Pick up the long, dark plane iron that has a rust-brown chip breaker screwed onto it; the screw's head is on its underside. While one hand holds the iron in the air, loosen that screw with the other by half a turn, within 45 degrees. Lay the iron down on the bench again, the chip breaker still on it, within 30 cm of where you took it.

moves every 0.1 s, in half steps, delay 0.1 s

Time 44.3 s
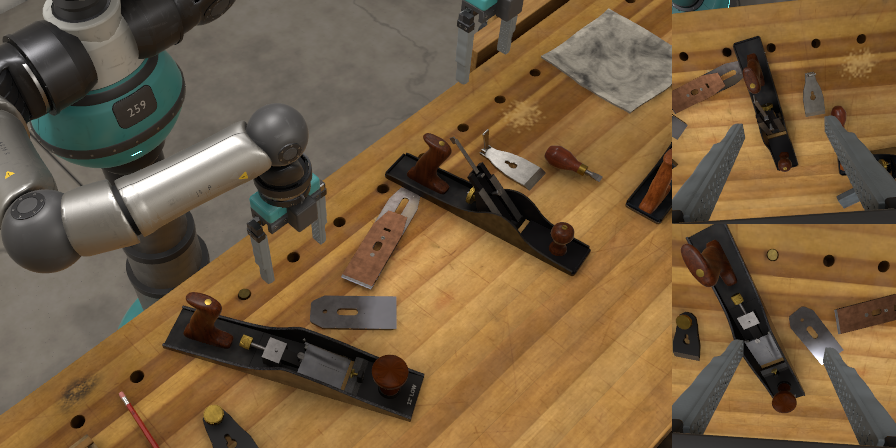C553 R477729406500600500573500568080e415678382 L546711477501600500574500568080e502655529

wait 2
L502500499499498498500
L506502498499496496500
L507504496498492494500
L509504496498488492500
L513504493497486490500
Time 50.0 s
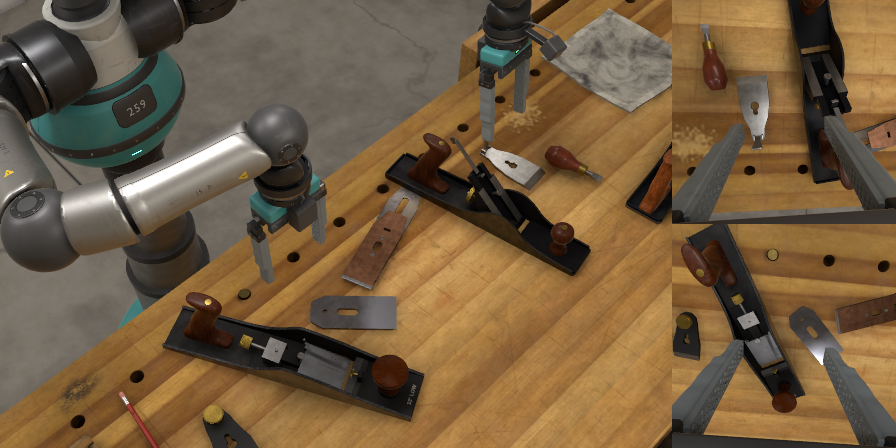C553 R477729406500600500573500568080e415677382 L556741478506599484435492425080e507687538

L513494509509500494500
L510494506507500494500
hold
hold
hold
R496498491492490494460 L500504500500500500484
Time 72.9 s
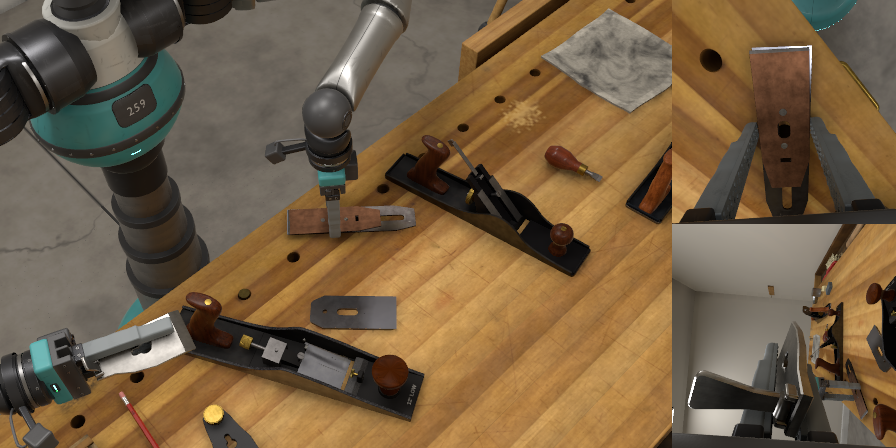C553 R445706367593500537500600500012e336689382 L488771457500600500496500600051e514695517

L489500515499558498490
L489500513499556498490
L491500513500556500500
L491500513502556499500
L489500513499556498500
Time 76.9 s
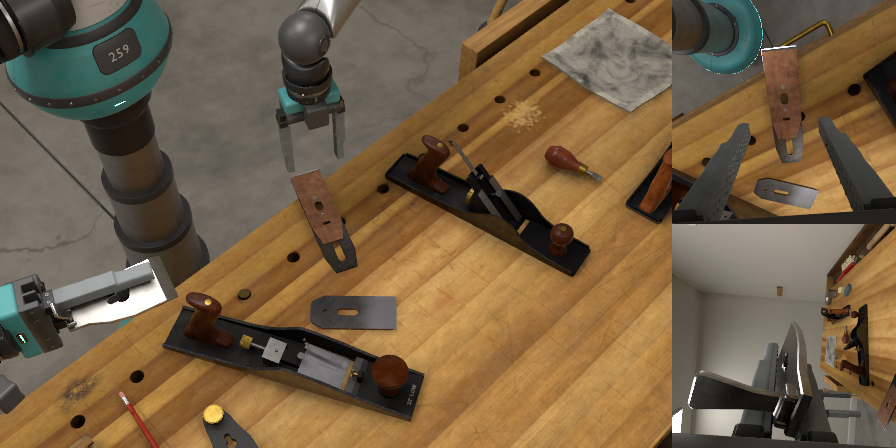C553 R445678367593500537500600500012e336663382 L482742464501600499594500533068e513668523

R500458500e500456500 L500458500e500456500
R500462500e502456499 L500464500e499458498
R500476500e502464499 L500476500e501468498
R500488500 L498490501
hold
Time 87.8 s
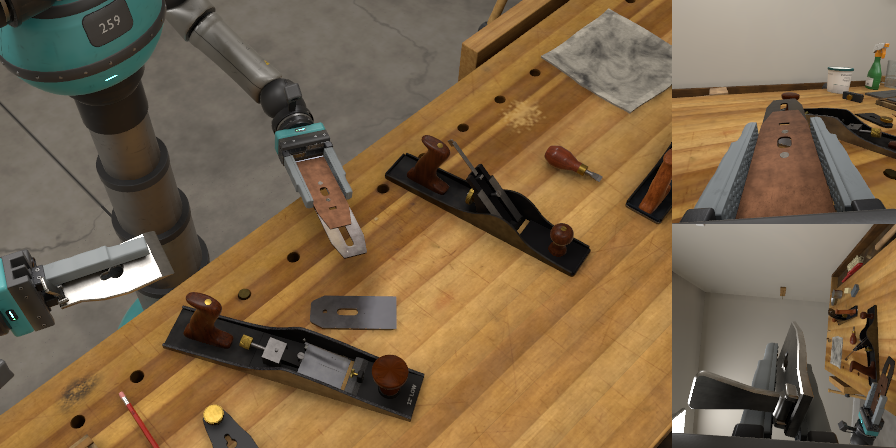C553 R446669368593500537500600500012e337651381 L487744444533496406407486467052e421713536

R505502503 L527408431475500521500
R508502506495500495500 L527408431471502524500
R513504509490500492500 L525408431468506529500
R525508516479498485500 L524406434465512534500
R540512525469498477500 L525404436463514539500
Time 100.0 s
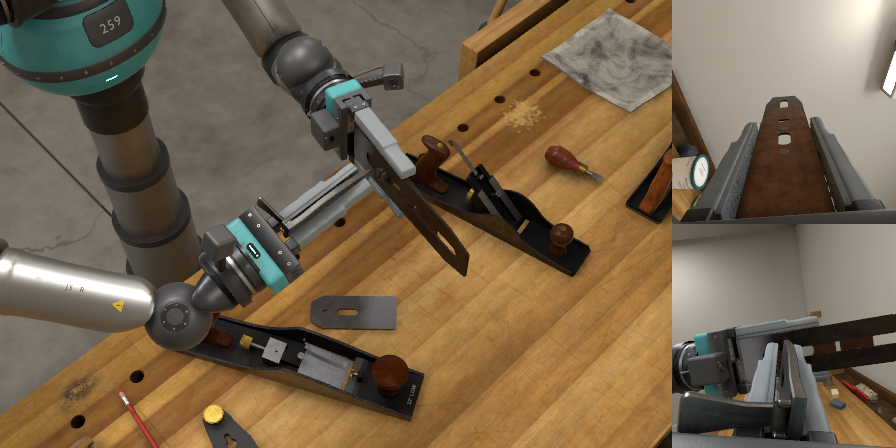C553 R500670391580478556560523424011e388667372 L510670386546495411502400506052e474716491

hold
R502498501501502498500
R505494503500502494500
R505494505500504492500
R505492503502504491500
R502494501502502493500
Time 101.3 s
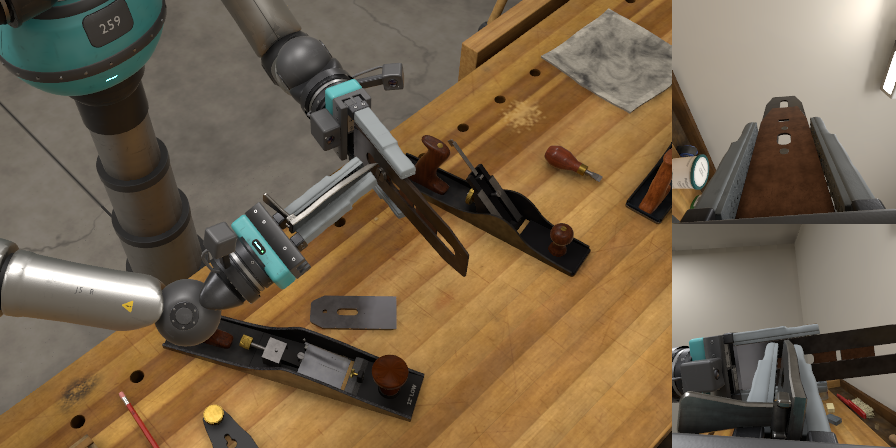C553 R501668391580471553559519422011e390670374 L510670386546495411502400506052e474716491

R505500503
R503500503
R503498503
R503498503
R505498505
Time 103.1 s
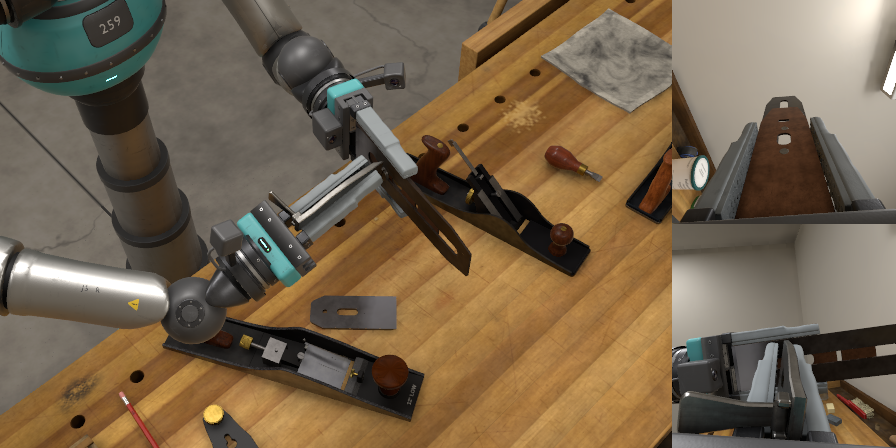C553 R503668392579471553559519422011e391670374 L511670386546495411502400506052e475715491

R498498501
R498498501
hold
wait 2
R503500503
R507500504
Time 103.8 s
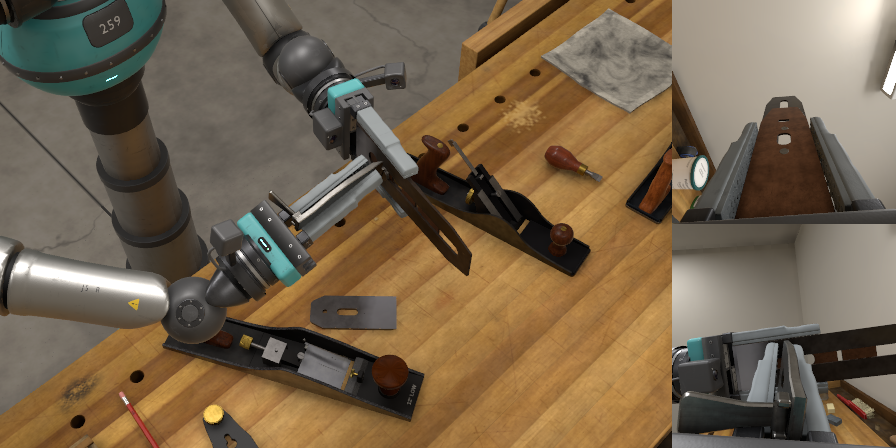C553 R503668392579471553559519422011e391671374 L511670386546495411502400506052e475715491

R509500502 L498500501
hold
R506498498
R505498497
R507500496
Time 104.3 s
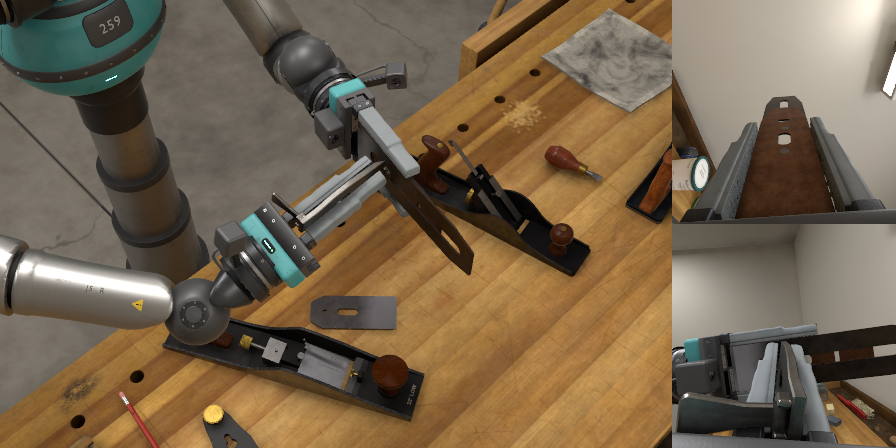C553 R504668392579471553560519422011e392671374 L512670386546495411502400506052e475715491

hold
R506500498
R505500497
hold
R504500499
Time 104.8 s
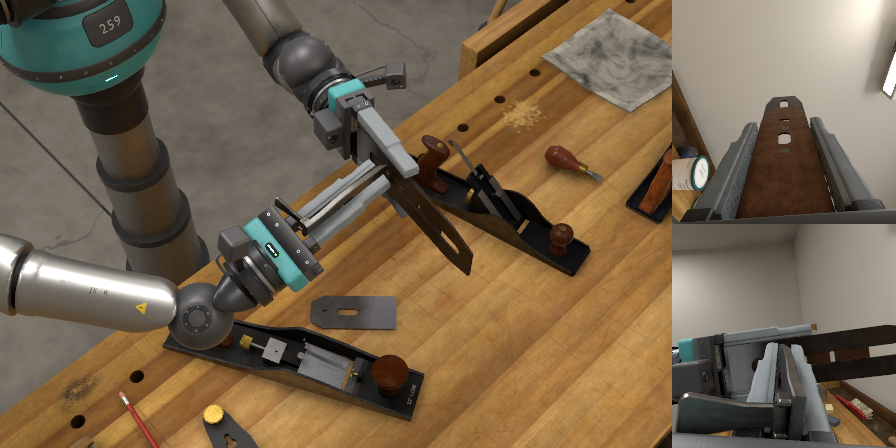C553 R505668391579471553560519422011e393671374 L511670386546495411502400506052e475715491

hold
hold
R502500506
R503500510
R503500512
R503498512498500499500
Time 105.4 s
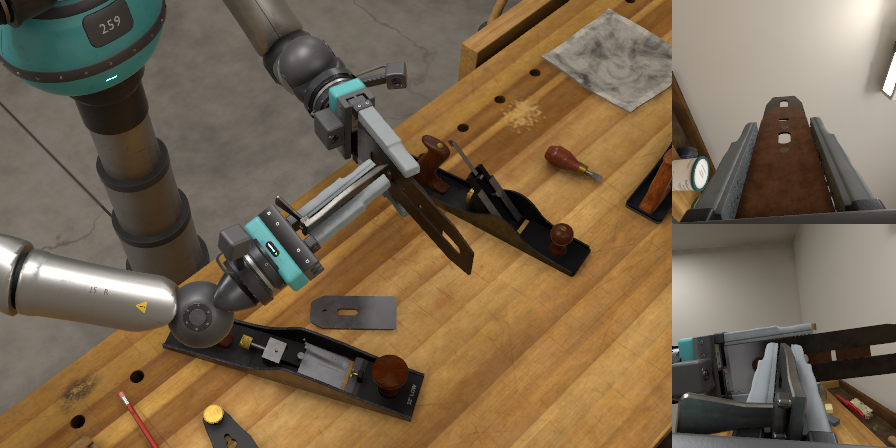C553 R505669391580471553559519422011e393671374 L512670386546495411502400506052e475715491

R503498512483500490500
R503498512466500480500
R503500512449498472500
R502500514439498466500
R503500518435498463500e532484504
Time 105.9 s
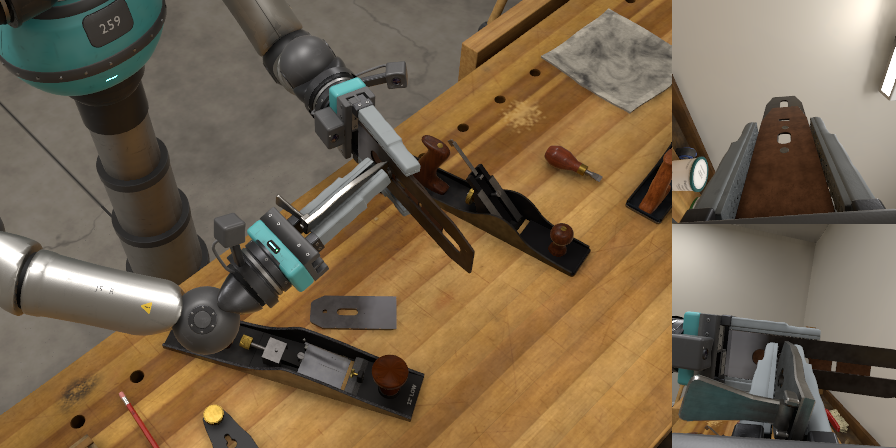C553 R504669392575475561560487421011e396671375 L512670387546495411502400507052e475716491

R503502518430498461500e526476504
R501504518425498458500e525478502
R501506518425496458500e519480503
R501504518424496456500e513476501
R501504518424496454500
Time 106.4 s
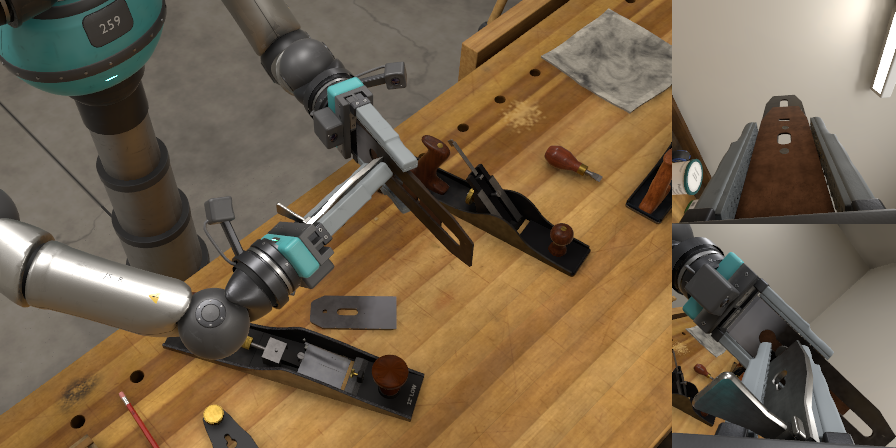C553 R504670394569492572545427448026e401666376 L511668387545490412498401511052e474716492

R500506516424496456500
R500506516427496457500e495496497
R500506515430494461500e496514501
R500506515435494463500e495524503
R499506513446496469500e495532505
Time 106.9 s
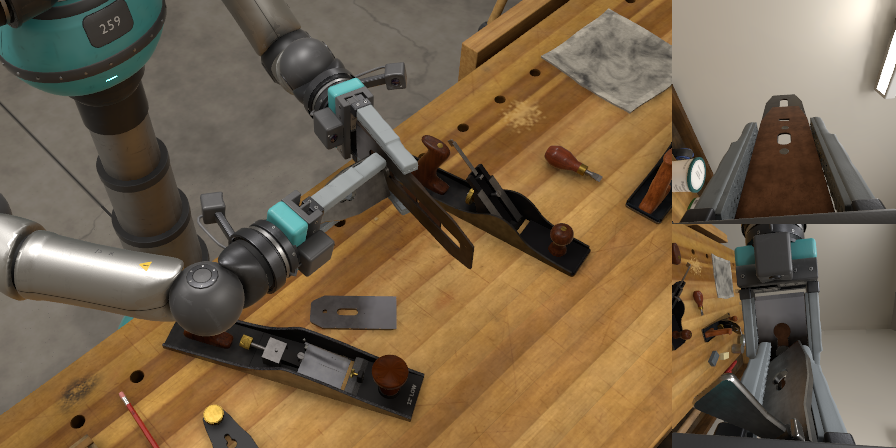C553 R504672394568513572514401504024e400664375 L511670387546493411500400508052e474716492

R502506506458498476500e498538509
R502502501475500484500
R502502501490500494500
hold
hold
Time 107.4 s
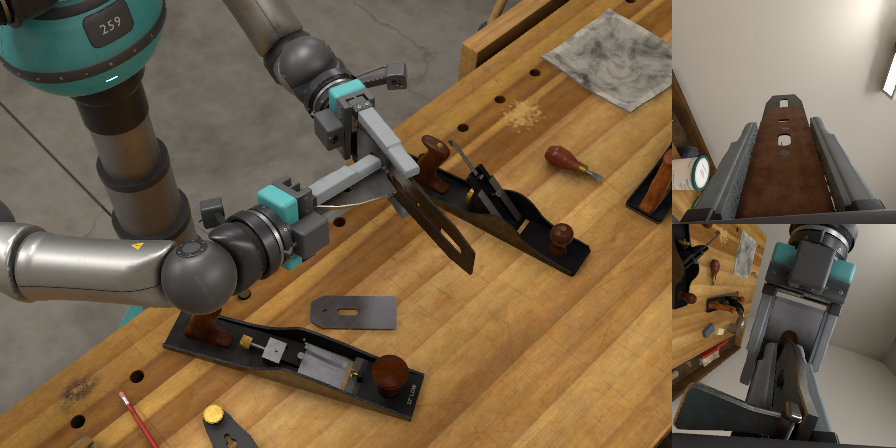C553 R503673395570520569500404528012e399671376 L511670386546495411502400506052e475716491

R496502499
R490502494
R482500486e492510500
R480498478
R480494470
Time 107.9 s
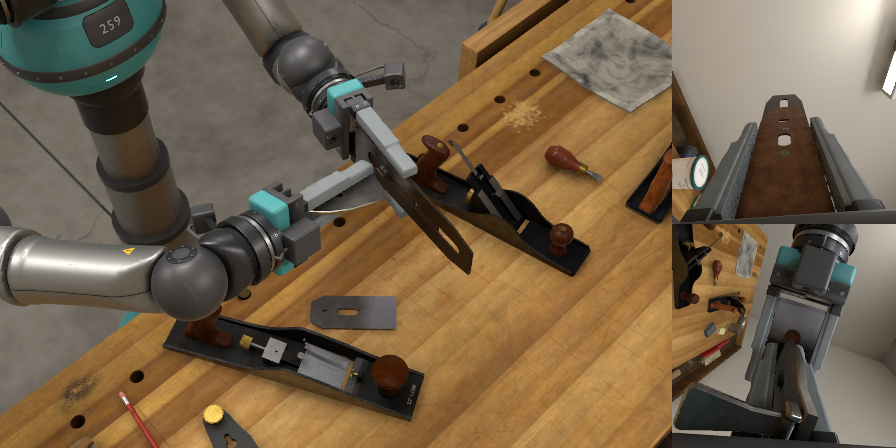C553 R501673393570520569500404529012e397672376 L511670386546495411502400506052e475716491

R478494464e498504501
R483494467e503508503
R488498478e505506503
hold
hold
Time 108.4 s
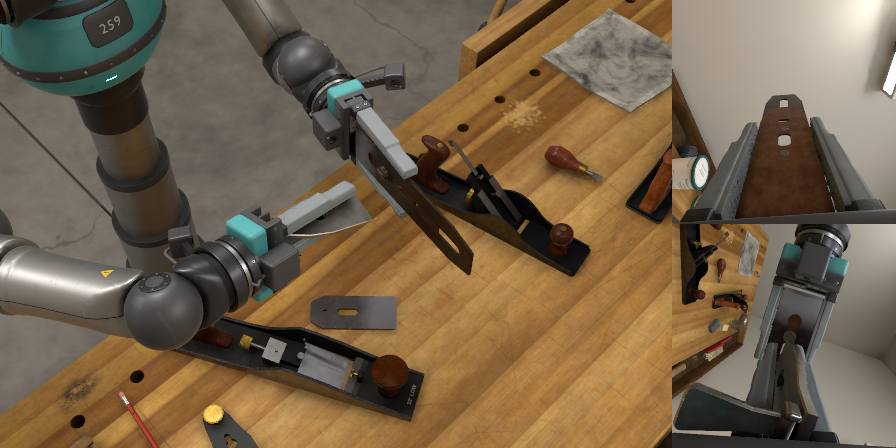C553 R496672385570520569500404529012e397673376 L511670386546495411502400506052e475716491

R500498500
hold
R500498500501500502500 L500500500501500498500
R498500499508502508500 L497504505507500488500
R495502495519506518500 L497510511512500476500
R489502490528508528500 L494518518519502464500
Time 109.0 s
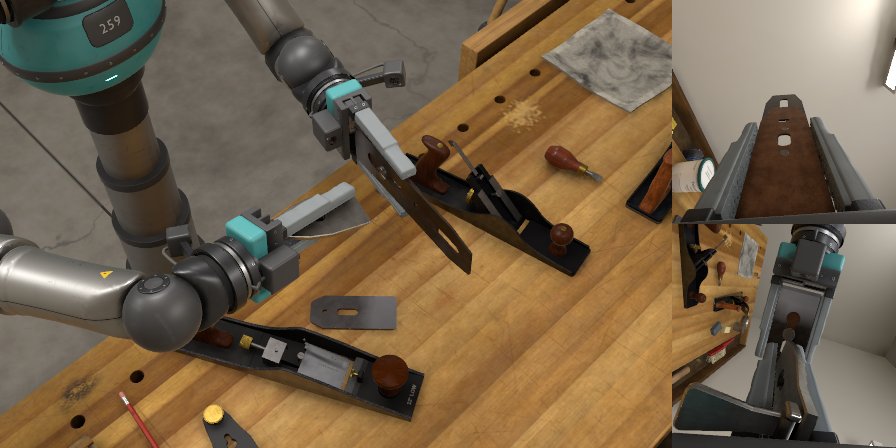C553 R496672385570520569504403524012e397673376 L511671387546496411495400502052e475715492

R487504489537510538500 L493524522527502454500
R486504485545512544500 L492532525531500446500
R484504486550514549500 L491536527533502444500
R484506486552514550500 L489544536529502447500
R484506486552514550500 L487554545526502450500
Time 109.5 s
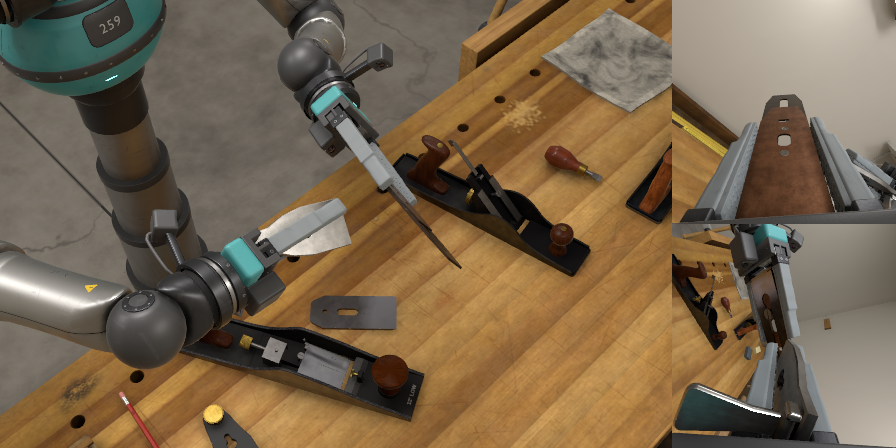C553 R492673381570520569543411483012e394671375 L508680393543499410451416477052e484711506

R484504488551514551500 L482570556523504453500
R487502489551514551500 L478584566521504453500e459502596
R489504488551516553500 L478590572521504453500e440506594
R489504488552516550500 L478592572521504453500
R489504490554516548500 L476592573519504456500
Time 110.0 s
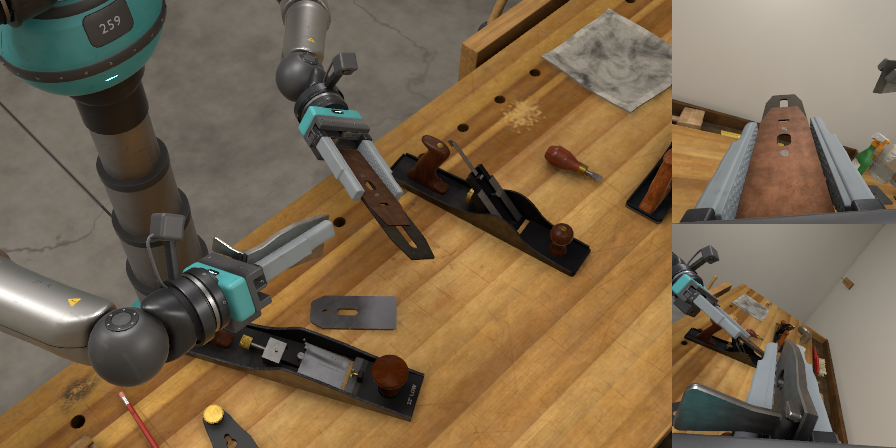C553 R489674378570521569570460441012e391669374 L503702411540499408419453465052e477710530

R489504490554516548500e484492496 L474592573518504458500
R492506494556520541500e474502496 L472590575518504464500
R495510495560526532500e458518499 L469592580516502473500e313518495
R495514497563528527500 L466592585514502482500e338502482
R495514497562530525500 L466586585510504489500e384490483
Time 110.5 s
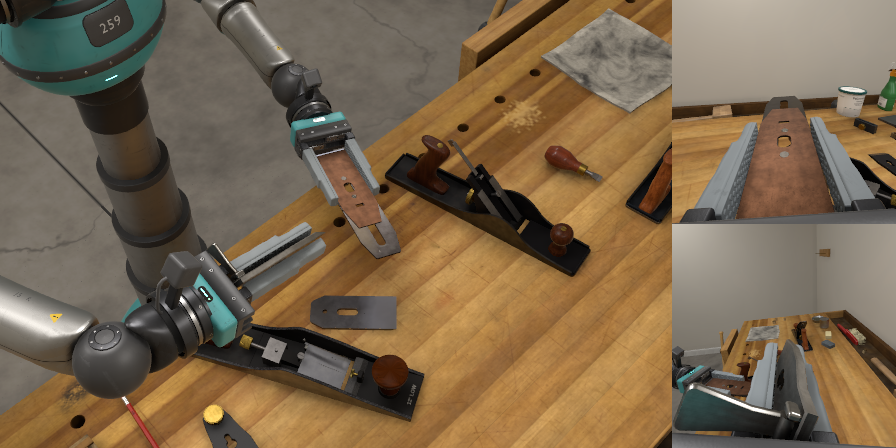C553 R487677376577511563560524423012e385670373 L495727432536501407408488464052e438714541

R498514499562532523500 L468582583508504492500
R498516499564532523500 L467580581508504492500
R497518495564532523500 L472576574506504492500
R497518495559530522500 L478572559505504495500
R497518497553528519500 L489566536503502497500
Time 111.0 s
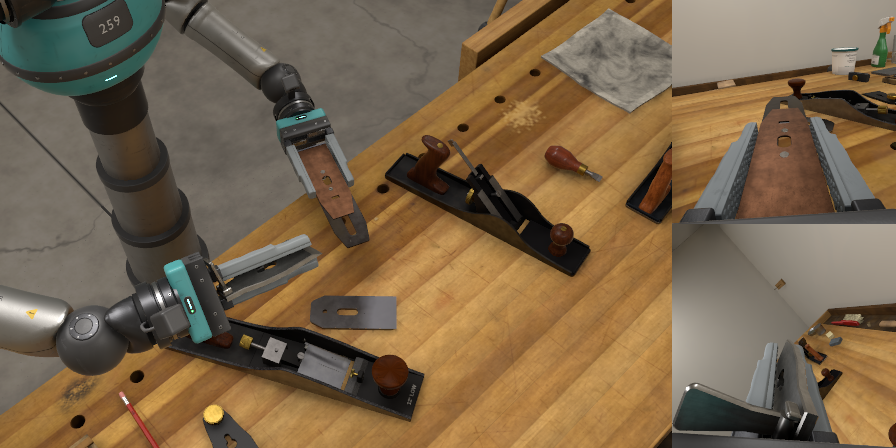C553 R486681375592498539526577442012e369676375 L487750454534505406406498466052e417711538

R497516497546524517500 L497558513501500498500
R499512496535516514500 L504550499
R499508496521510509500 L505540495
R499504498509506504500 L505528495
L501516498
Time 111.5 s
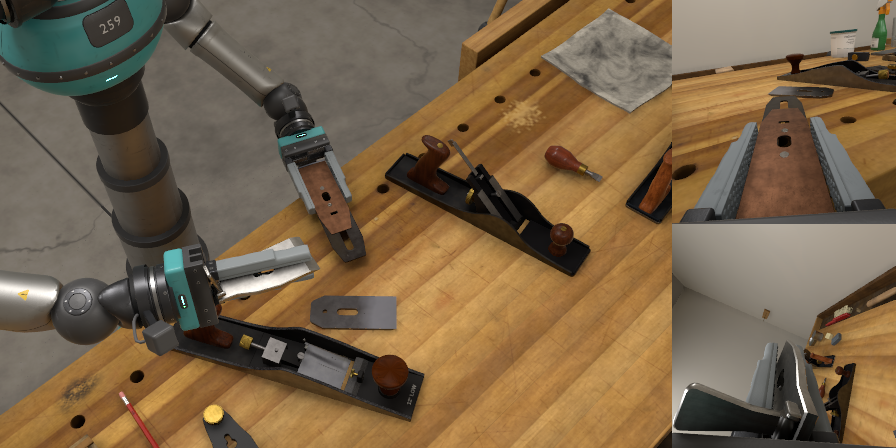C553 R486685374597500523508594468012e362677376 L487764457534506406406500466052e420715532

L499508498
R500498500
hold
L500498500
hold
L500502500
L500504500
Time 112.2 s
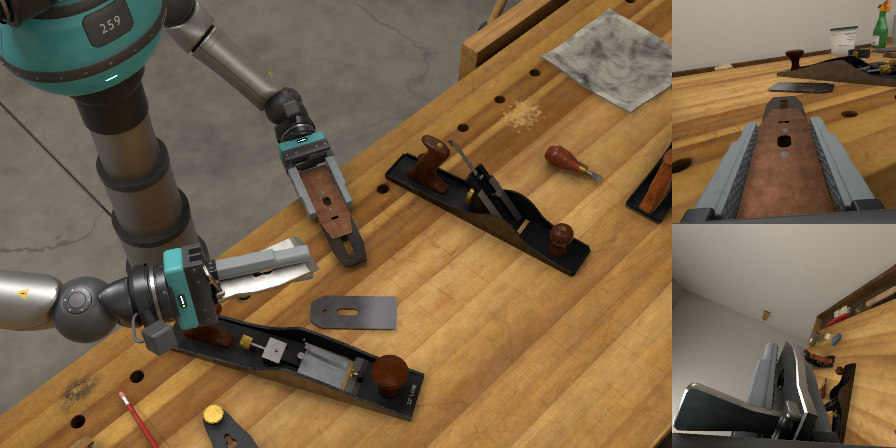C553 R485685374597500522508594468012e362677376 L487766456534506406406500466052e421716531

L500506500
L500506500
L500506500
L500506500
L500506500
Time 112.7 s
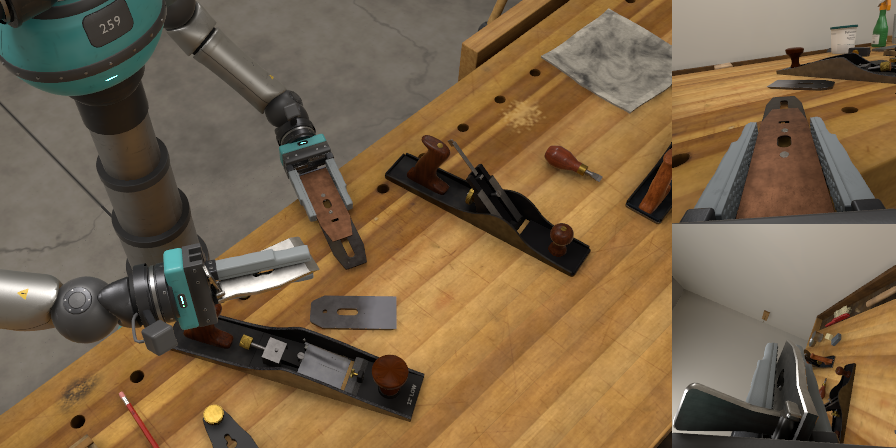C553 R486685374597500522508594468012e362677376 L487768456534506406406500466052e422717530

L500506500
L500500500
hold
hold
hold
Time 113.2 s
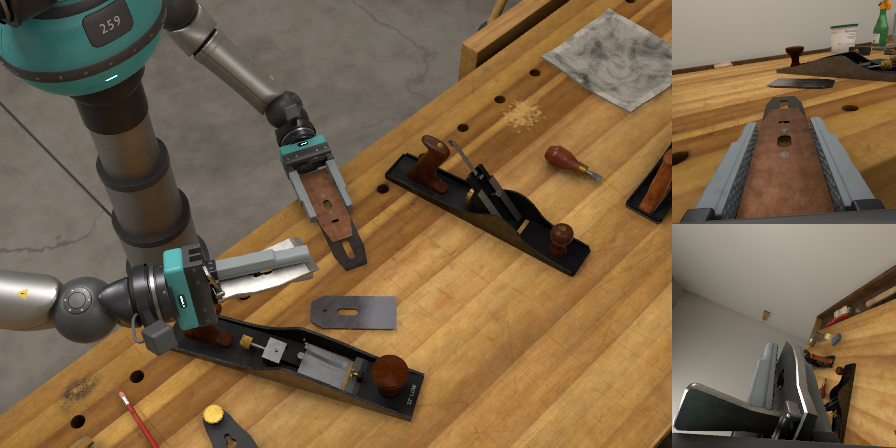C553 R485685374597500522508594468012e362677376 L487768456534506406406500466052e422717530

hold
hold
L499500502500500500516
hold
L500500500
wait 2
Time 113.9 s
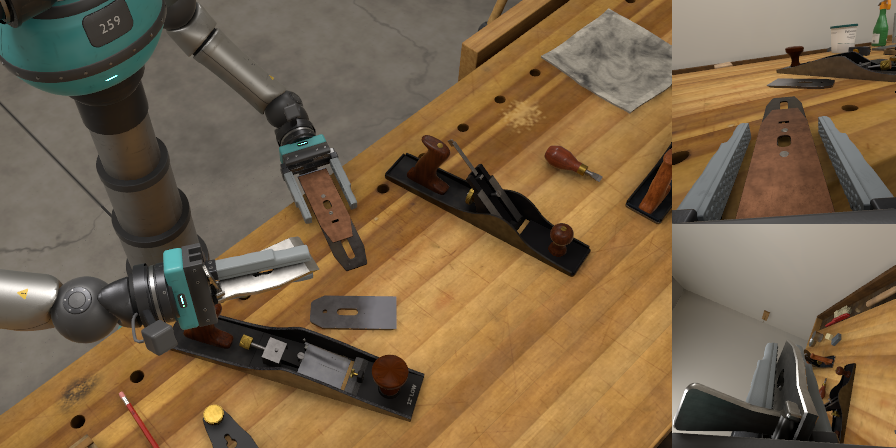C553 R485685374597500522508594468012e362677376 L487768457534506406406500466068e422717530

hold
L500486500
R501500502 L502472499502502499500
R501500502 L503460495504506501500
L506448490509510502500
R502502501 L512438476518520504500
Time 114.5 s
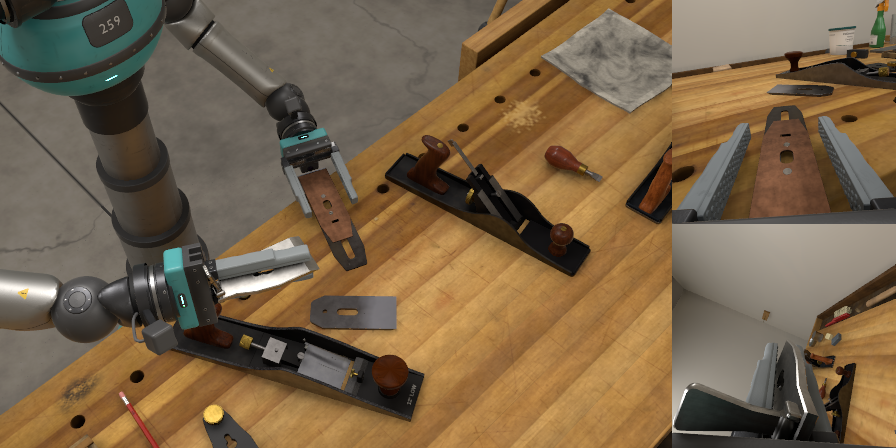C553 R486685374597500522508594468012e362677376 L487763456532508405405501468068e421715533

L519430464524528504500
L522430457528530505500e620464578
R502500501 L521434453530528505500e632464552
L522438451530526503500e641466525
L527446452531524500500e633474496
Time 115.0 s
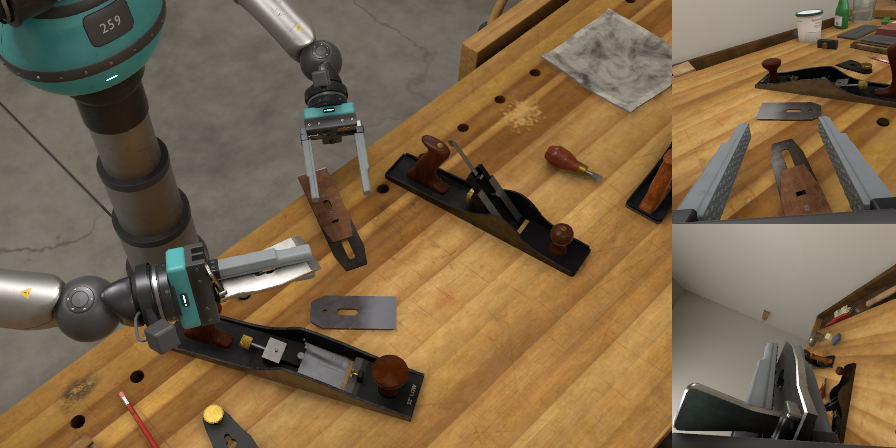C553 R486685375597500522508594468012e362677376 L491746446507532406400501493068e445706552

L529452453535520499500e620482471
R500500500 L529456453537518499500
R501502502 L530460455537516499500
L533462458535514499500
L533458458535510499500
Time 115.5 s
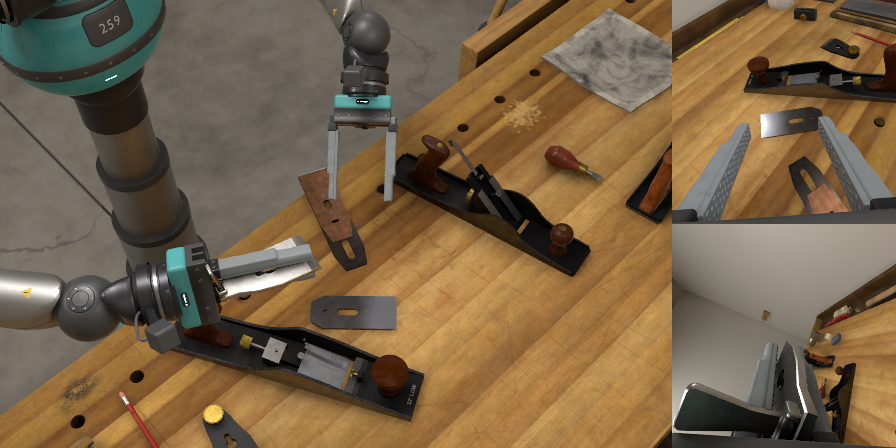C553 R486685375598500522508594468012e362678376 L499733434491562422401502513068e479700543

R500500500 L531454459535506501500
R500500500 L529452459536498503500
R502502501 L525446460535478507500
L519440462534456512500
R501502504 L514442467531444515500
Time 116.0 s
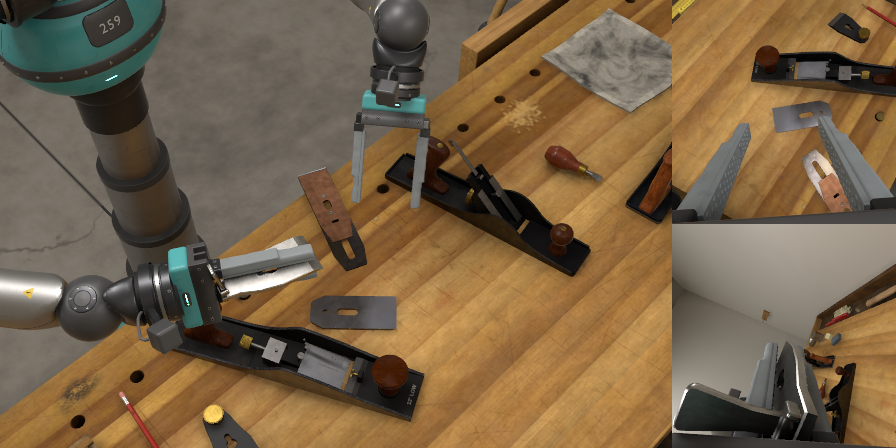C553 R487686375597500522508594468012e363678376 L508721424491585448401495510068e499695516

R501502504 L511446472526440514500
R502502506 L510448475526440514500e526446419
R503504505 L510448477526440514500e530424426
R504506507 L510448477526438514500e525416429
R504510509 L508450475526438514500e517412429
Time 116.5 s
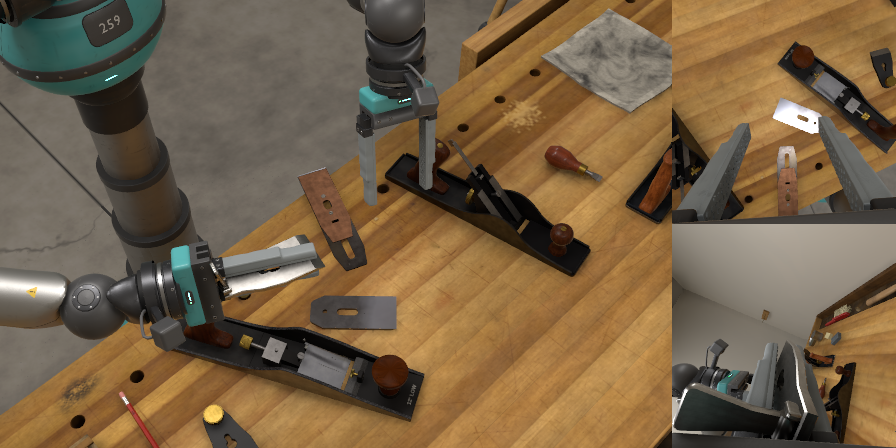C553 R487687376597500522508594468012e363678376 L512706416503596472412489453068e507682492

R508516516 L508448475526438512500e508410434
R515526525 L507450478524438512500e498414436
R526544543 L503464481519438509500e493424450
R537562561 L500478484514436505500e491440467
R543574571 L498496486508432498500e494458483
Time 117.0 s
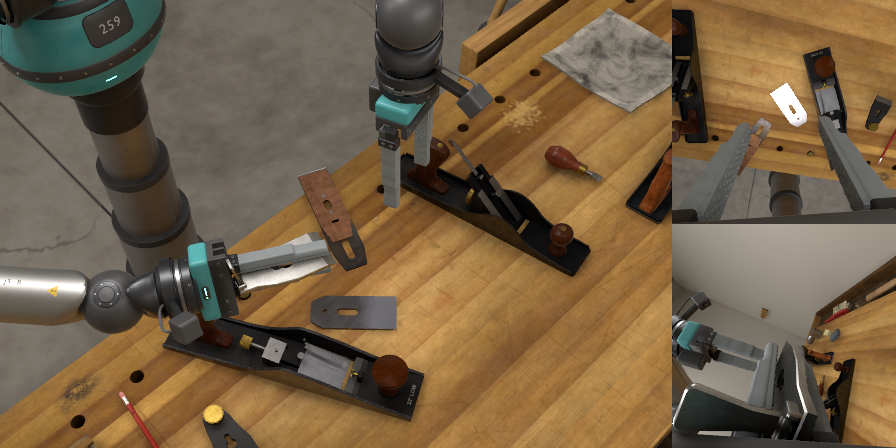C553 R491693383597500523508594468012e366684378 L514694410502600497455498411068e508659474

R546578575e525540523 L495510489502432493500e498466492
R558572572e556568547 L494518491502434491500e499468498
R574566568e571570560 L492518492500434492500e497470495
R585548556501502502500e582548553 L492522494500440492500e496486491
R579518535e578516531 L495524497500450494500
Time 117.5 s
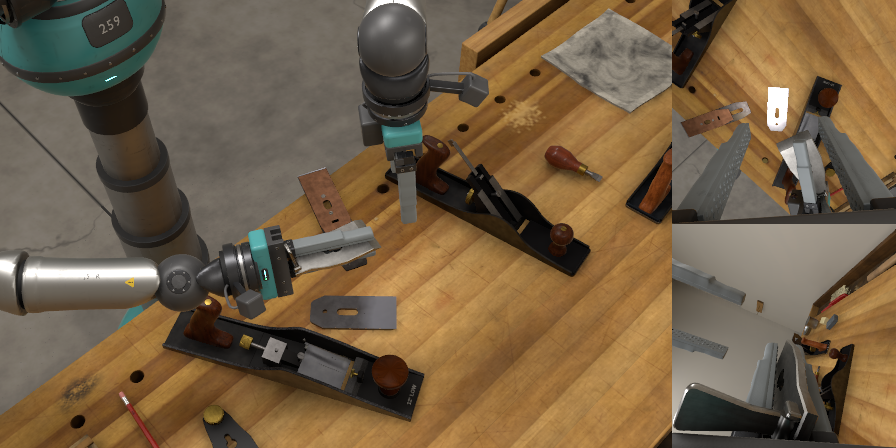C553 R505712402597499523508594468012e381702390 L512696407508600504517503402068e507649471

R560502515e559498513 L495526495501466496500
R539500508 L497526497499478498500
R520500505 L500516500499490498500
hold
hold
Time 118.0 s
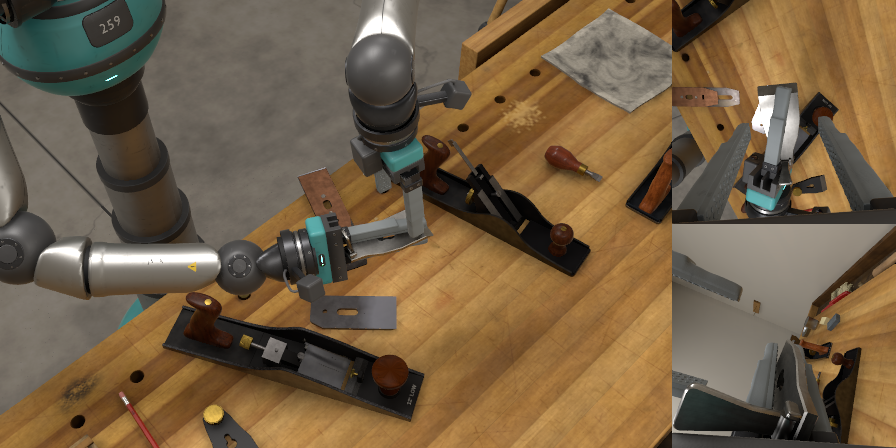C553 R520715407597500522508594468012e395703395 L512702406511599507545501411068e506651469

hold
hold
L501516504
L502534506
L504548509
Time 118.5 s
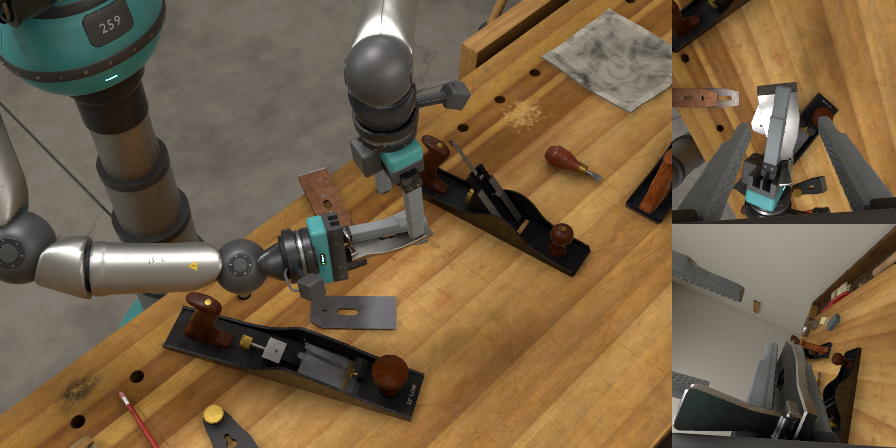C553 R520715407597500522507594468012e395703395 L512703406511599507545501411068e506651469

L505554511
L502544508
L501530504
L501518502
L500510500
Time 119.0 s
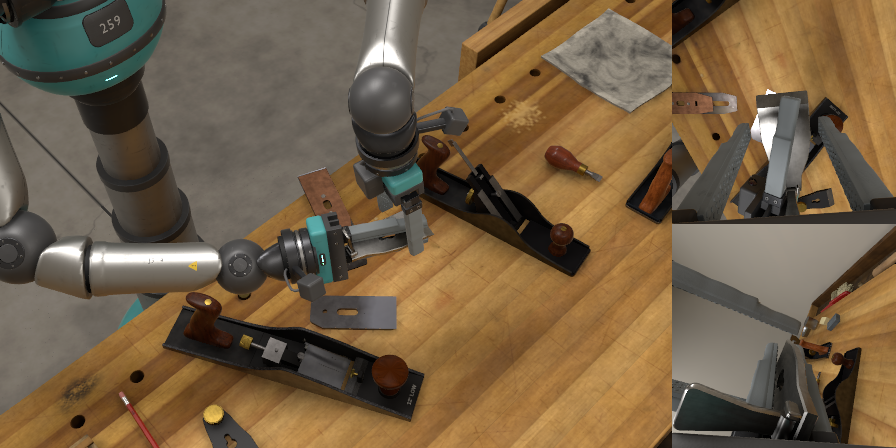C553 R520715407597500522507594468012e395703395 L512715409511599507545501411068e507657471

hold
hold
L500500500
hold
L500500500498500501460
L500500500498500501460
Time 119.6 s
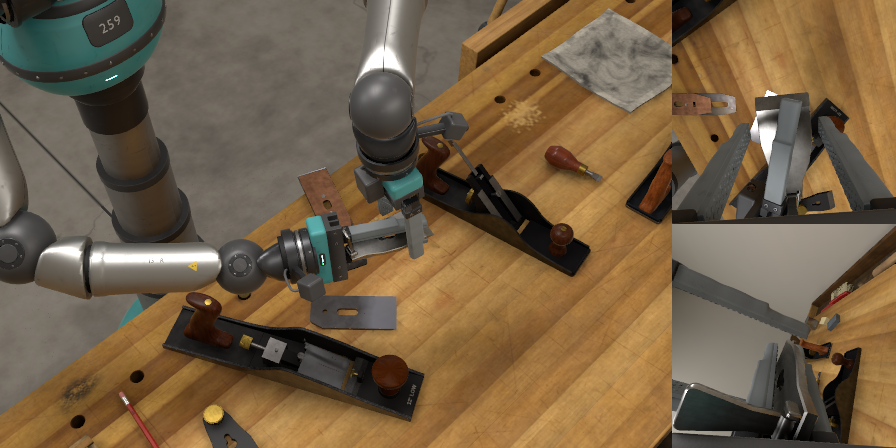C553 R520715407597500522507594468012e395703395 L512716408511599507545501411068e507658472

L500500500500500500460
L500500500500500500460
L498500501500500500460
L500500500500500500490
L500500500500500500490
L500500500500500500490
hold
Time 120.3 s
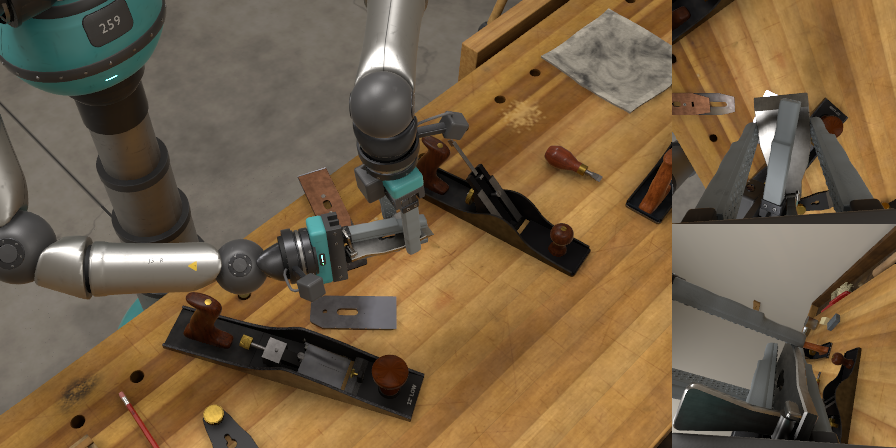C553 R520715407597500522508594468012e395704395 L512716408511599506545500411051e507658472

hold
hold
hold
R500500500500500500518
hold
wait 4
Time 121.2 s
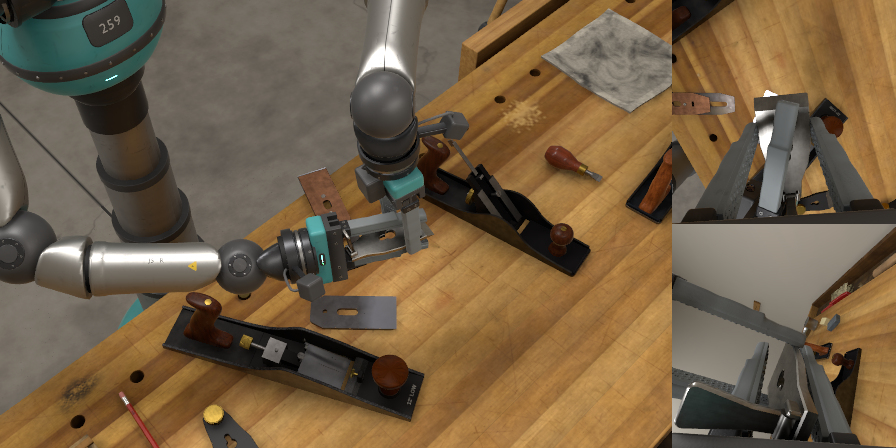C553 R520715407598499522508594468030e395704396 L512716408511599506545501411051e507658472

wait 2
R494500502
R485502500
R470502497
R455502493
R424502485
R397502477
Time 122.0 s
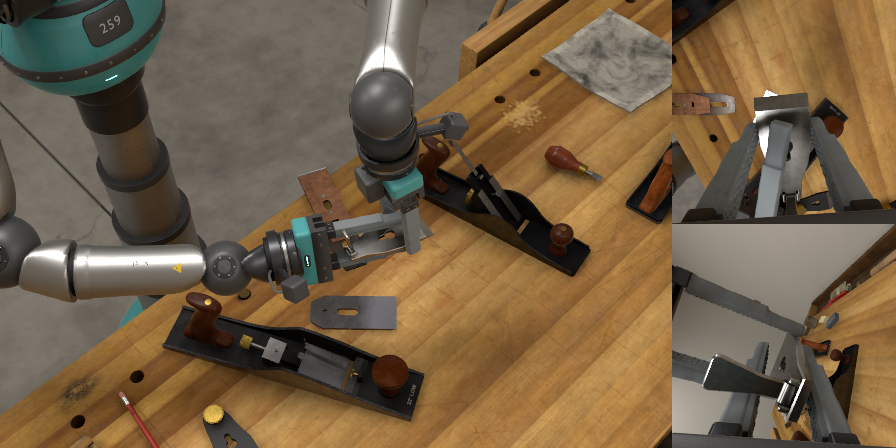C553 R514715407598500522507594468030e389704394 L512717408511599506545501411051e507658472

R396500475 L498498501
R412498482
R439500487
R458500490
R480500495
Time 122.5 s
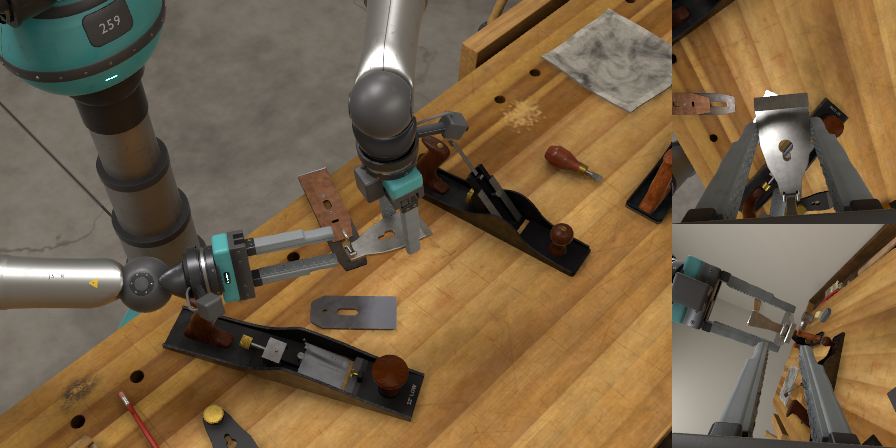C553 R490715401598500522507595468030e365702392 L512716409511599506545501411051e507658472

hold
R500500500
hold
L501500504500502500500
L509500518500508500500
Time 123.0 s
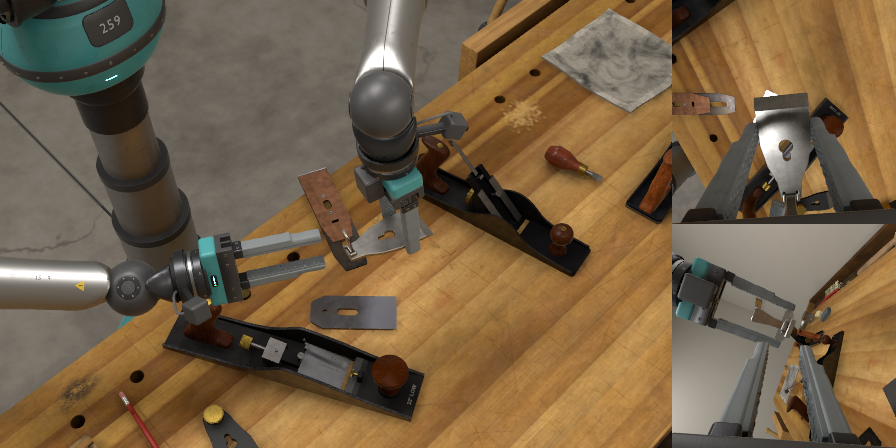C553 R487715401597500522508595468030e363702392 L512716409512599506545501411051e507658472

L520504536500514500500
L531506556500520500500
L540508572501526502500
L548510587502532501500
L552512596502536499500
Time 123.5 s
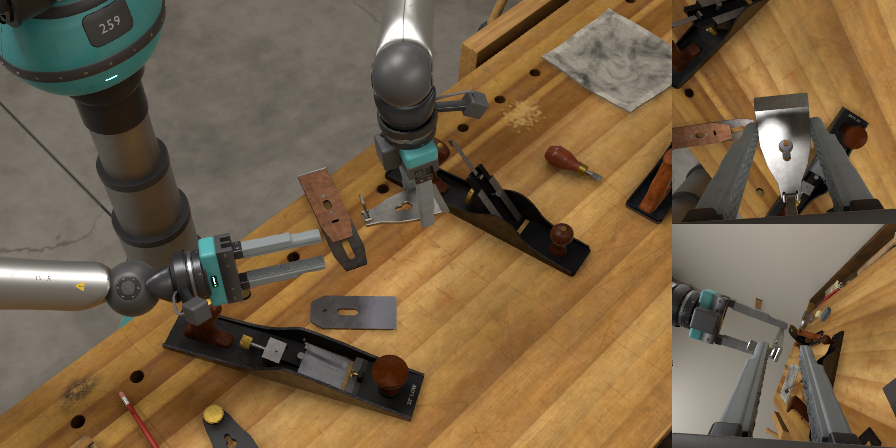C553 R487715401597500522508595468030e363702392 L520718423512599505528501404051e512659485

L555512599500538500500
L555512601500538500500
L555510599500536500500
L553510600502536499500
L553512600502538499500
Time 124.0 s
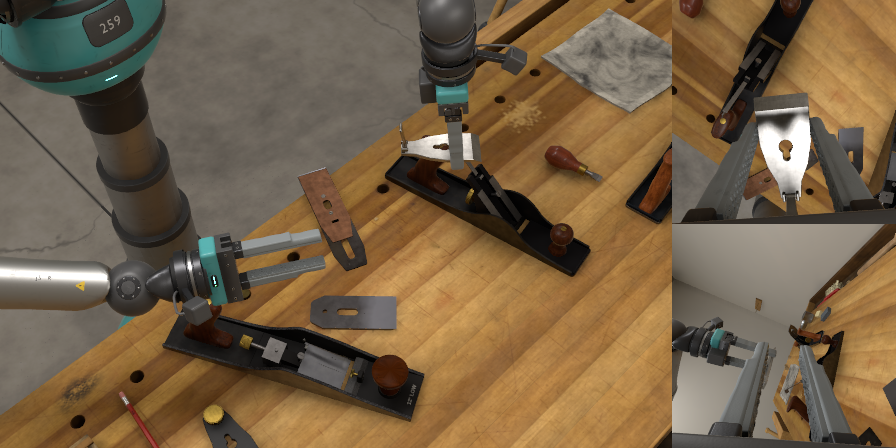C553 R487715401597500522508595468030e363702392 L535722450512599500493501400051e514658513

L555512599502538499500
L555512599502538499500
L554518595502538499500
L554542579502538499500
L554566556502536499500
